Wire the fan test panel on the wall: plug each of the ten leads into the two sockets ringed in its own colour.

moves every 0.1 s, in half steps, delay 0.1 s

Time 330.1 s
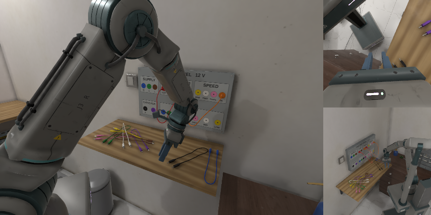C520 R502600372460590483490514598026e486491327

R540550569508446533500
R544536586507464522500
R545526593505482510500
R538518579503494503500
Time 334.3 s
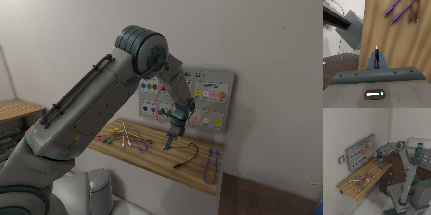C520 R508604400472596497528511595009e488498341

R479466511517594483500
R479464509522594487500
R481462510526594493500
R485462516529592498500
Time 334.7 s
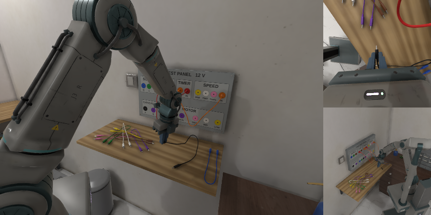C520 R504598402493598521582494557009e471484334

R499464540533590502500
R513466565538586506500
R528470593539576509500
R540474608537564510500
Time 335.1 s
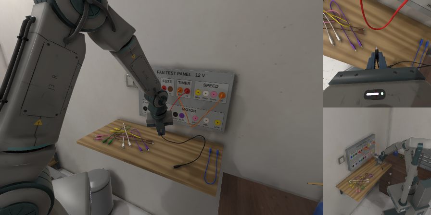C520 R503590410513590542599489493009e459479332

R546484614527546508500
R546490612517528507500
R543496598507512503500
R538500579
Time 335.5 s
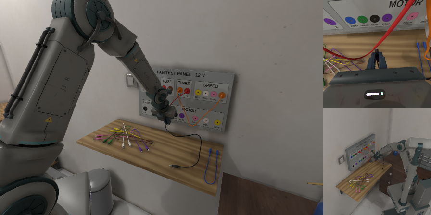C520 R512586433525582552591499458009e460484344

R522500547
R512500520
R503498503
hold
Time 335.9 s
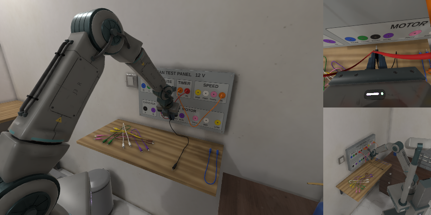C520 R518586444526581553590500456009e462489353

hold
hold
hold
R499498502
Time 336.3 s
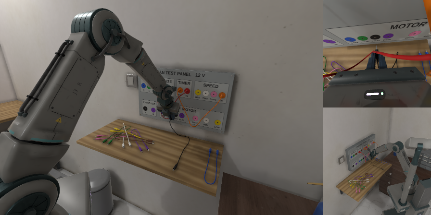C520 R518586444526581553590500456009e462490353

R500496506503500499500
R504496512
R507496516
R509498521
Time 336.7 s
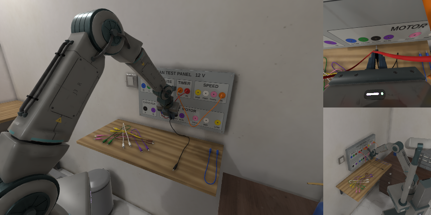C520 R518585445526580554590500456009e462490353

R509500521
R510500519500502500500
R509500516
R505500515
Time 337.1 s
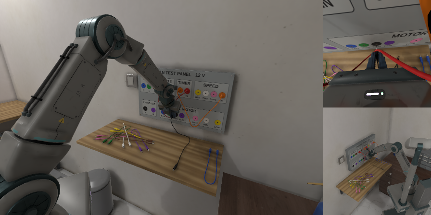C520 R520585449526580553590500456009e463492356

R504498512
R503500508
R504500506
hold
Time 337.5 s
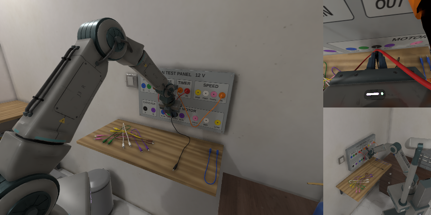C520 R521585451526581553590500456009e462493358

R502500505
hold
hold
R503500508
R506500513
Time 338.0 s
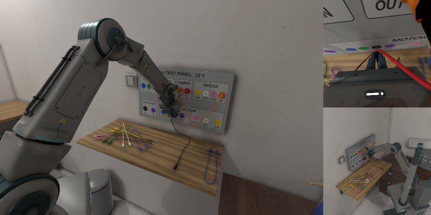C520 R521585451526581553590500456009e463493358

R509500521
R511500526
R513500528
R511502526
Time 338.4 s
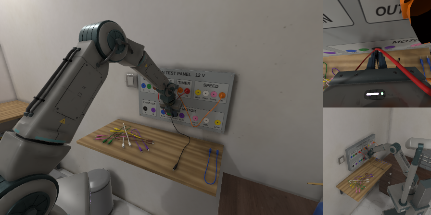C520 R522585453526581552590500456009e463495360

R510502523
R509502521
R506502513
R502502507
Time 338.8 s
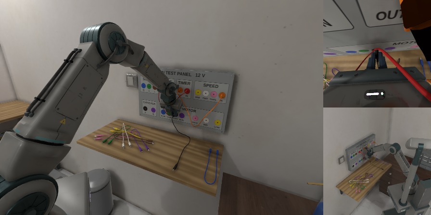C520 R522585453526582552590500456009e463496361

R499500502
R499500497
R497500497
hold
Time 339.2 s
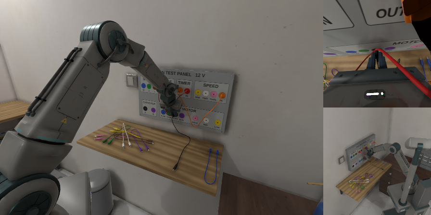C520 R522585453526581553590500456009e463494359

R499500497
hold
hold
R500500496500500500517
hold
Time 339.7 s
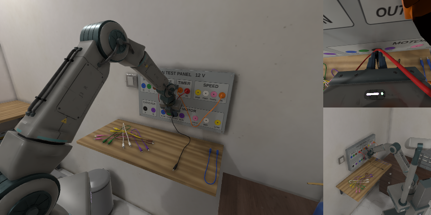C520 R522585453527580553590500456009e463494359

hold
hold
R498500499
R495494492
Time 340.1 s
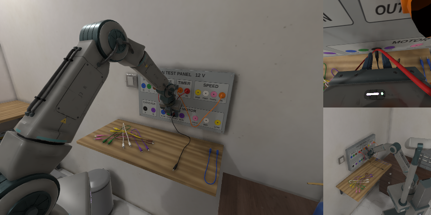C520 R522585453527580553590500456026e463494359

R489488479
R477482448
R462480416499502502500
R453484389499508508500
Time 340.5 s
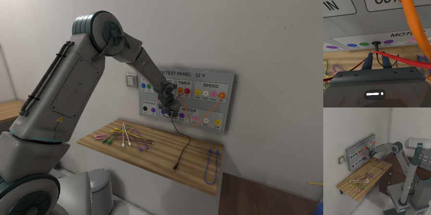C520 R518583445527580553590500455026e461490355

R450496375498518516500
R450510363495534528500
R454520353493552540500
R462526356490568548500
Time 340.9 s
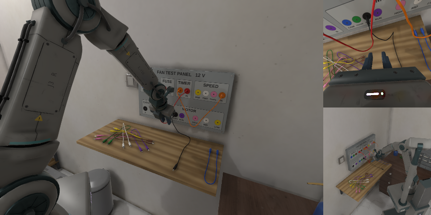C520 R508582419524585548580511440026e454479338

R474532368487578551500
R488538394483584549500
R500540416482588547500
R505538431478592541500
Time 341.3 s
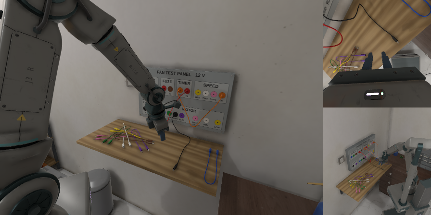C520 R503589394514595529529524407026e447476331

R506536436475592536500e499518551
R505534438474592528500
R505534438472594523500
R503534437469594518500
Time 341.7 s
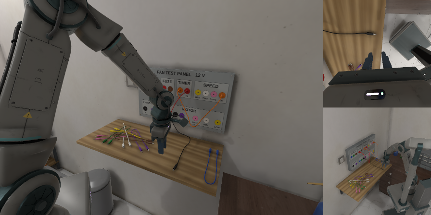C520 R503596381503600507461507408026e447479340

R502532439467594513500
R500532440465592508500
R499530442463592503500
R500530444458592497500
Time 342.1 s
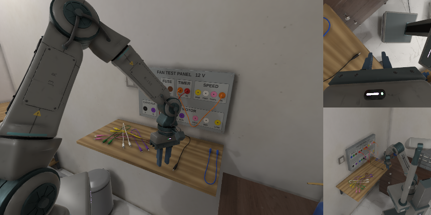C520 R504603368491598484413484454026e448485352

R503528454456590491500e496566588
R513526484456582487500
R525522518459574484500
R537520553465560486500
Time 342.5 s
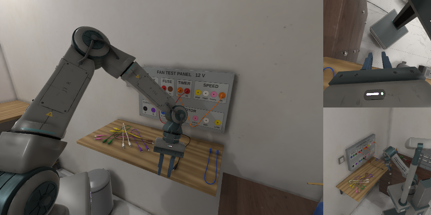C520 R505608361481591463403487519026e448498370

R544516579472544489500
R547516594484526492500
R545516595493512495500
R536514574
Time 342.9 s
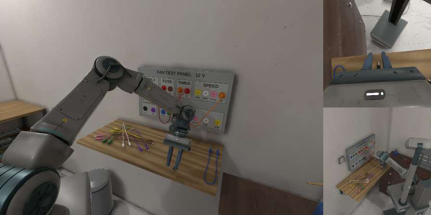C520 R515611378476585454411500546026e453518384

R523512550
R512506524
R503502508
hold
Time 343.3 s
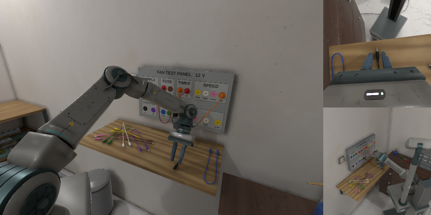C520 R519613387476585454412500547026e459526387

R500500500
hold
R500502500
R500506500
R500516500503498499500
R500526500
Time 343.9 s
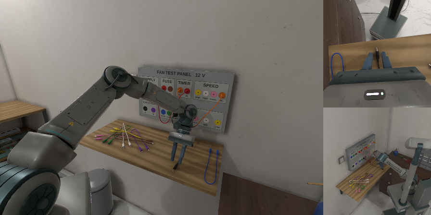C520 R519614387476585454412500547026e459526387

R498530499
R500530500
R500522500
R500512500
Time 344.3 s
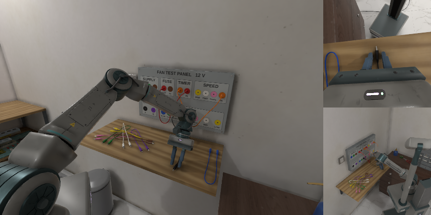C520 R519620387476586455411500546026e459529388

hold
hold
R500508500500500500474
hold
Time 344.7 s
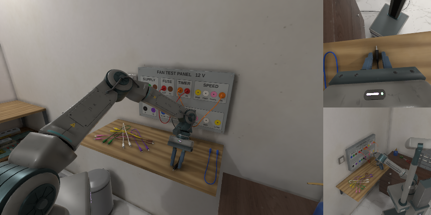C520 R519620387477586455411500546026e460529388

hold
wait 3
R501498498
R498486493
R489468474
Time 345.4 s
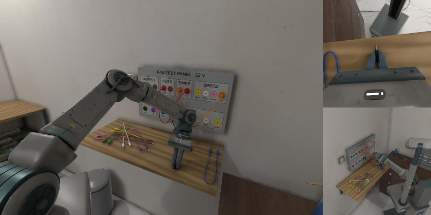C520 R519620387476586455411500546010e460529388

R478456453502500501500
R466464433504494501500
R456476425509486505500
R449482439516470508500e457426462
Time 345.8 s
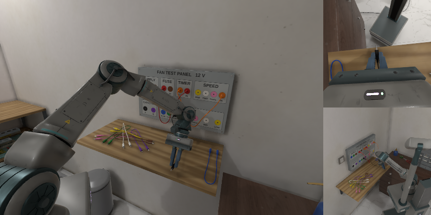C520 R515614379477587456411499545010e455519385

R447484464525452512500e461420451
R448482508535434516500e467420442
R451478543538422517500
R450474567540414513500
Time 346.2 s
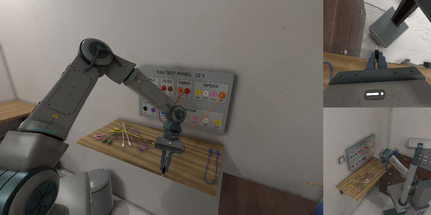C520 R504610371482592465402486513010e447503375

R449474577539410509500
R447472580538408506500
R447472582536408501500
R445470581534408496500
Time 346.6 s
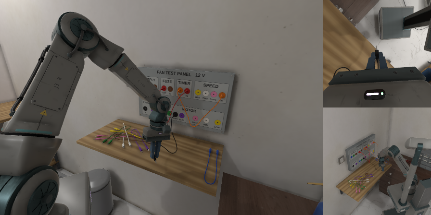C520 R493605386492598484416484448010e442490361

R442470583531406491500
R442470583528406487500
R441470584526406482500
R441468584524408477500
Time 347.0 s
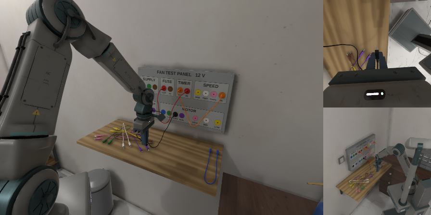C520 R482599404502600504468505405010e439483351

R439466584522408472500
R438466581519408467500
R438466583519410462500
R446470589516416459500
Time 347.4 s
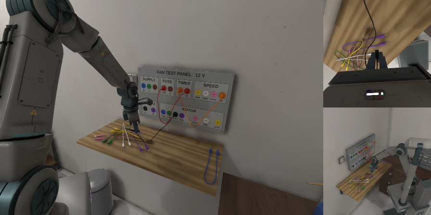C520 R470593421511596524536518409010e435480346

R462474599512422458500
R486480613508436462500
R510486622507452471500
R530492621505472483500
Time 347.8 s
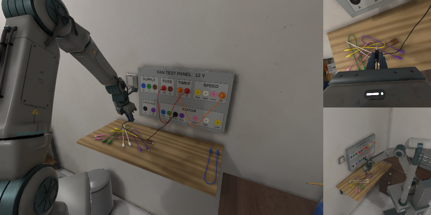C520 R462587442520589541583507444010e431482350

R540496608504486491500
R535498580
R527500551
R514500525
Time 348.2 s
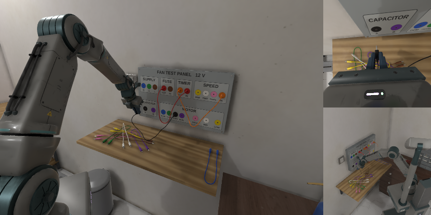C520 R469586464522586546590500457010e436491364

R506500507
R501498498500500500500
hold
hold
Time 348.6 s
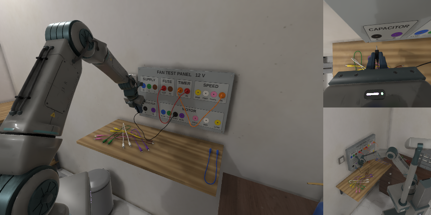C520 R470586467522586546590500457010e437493366

R504500501
R507498505
R509496510
R511496515
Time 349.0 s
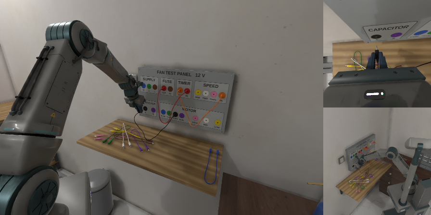C520 R471585468522586546590500457010e438494366

R512496520
R511500521
R511500521
R509500521
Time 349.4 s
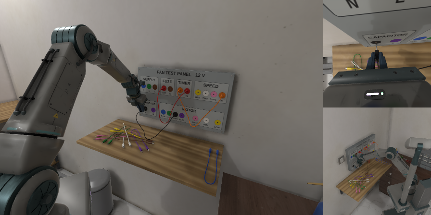C520 R473585471522586546590500457010e439496369

R509498521
R511498521500500500500
R512500524
R512500524
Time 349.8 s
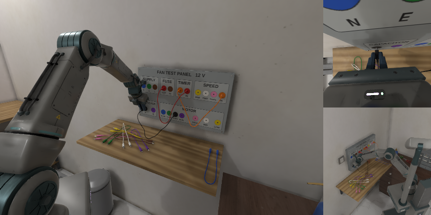C520 R475585475521587545590500457010e441499372

R515500527
R515502527
hold
R512500520
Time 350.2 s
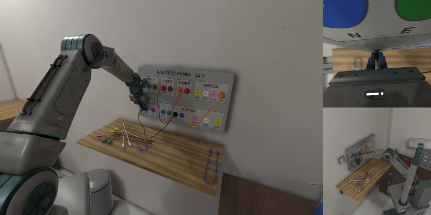C520 R475585476521588543590500457010e442501374

R508500512e491498501
R505500504
R503500499
R501500496
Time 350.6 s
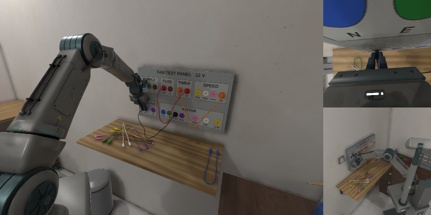C520 R475585476521587544590500457010e441500373

R502500494
hold
R500500496
hold
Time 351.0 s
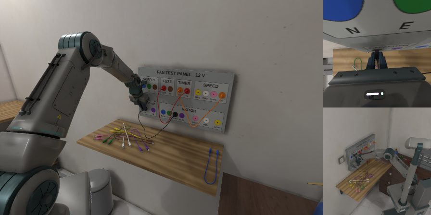C520 R475585476521586546590501457010e441499372

R500500496498500499510
R500500496498500499508
R501498496
hold
R501498498
